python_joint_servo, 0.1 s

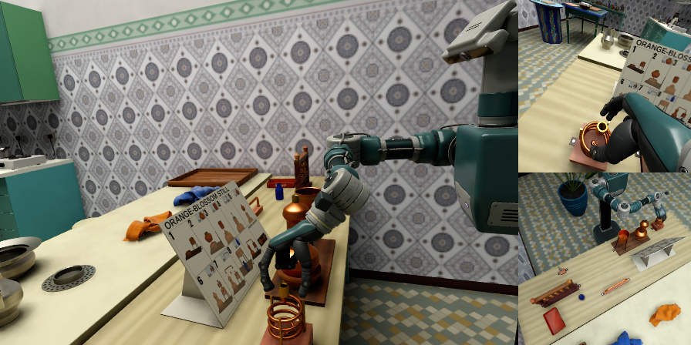R joints 91 -11 -94 89 49 -78 117, 464 317 152, 1 37 -93, 100 -5 -1, 54, tips 15 11 125, 23 81 126, 6 80 126, -10 40 66, -21 39 59. Torso joints 610. Base. Camera 297 806 502, 37 -90 -22, -93 -37 -7
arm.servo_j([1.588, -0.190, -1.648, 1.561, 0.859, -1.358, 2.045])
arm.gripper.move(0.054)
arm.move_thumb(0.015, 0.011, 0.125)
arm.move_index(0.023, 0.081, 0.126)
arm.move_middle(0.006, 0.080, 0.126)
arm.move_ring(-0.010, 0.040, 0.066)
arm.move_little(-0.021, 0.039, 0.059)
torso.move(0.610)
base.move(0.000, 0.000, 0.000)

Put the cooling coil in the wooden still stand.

arm.servo_j([1.586, -0.191, -1.650, 1.560, 0.856, -1.356, 2.046])
arm.gripper.move(0.040)
arm.move_thumb(0.015, 0.020, 0.125)
arm.move_index(0.023, 0.073, 0.126)
arm.move_middle(0.006, 0.074, 0.126)
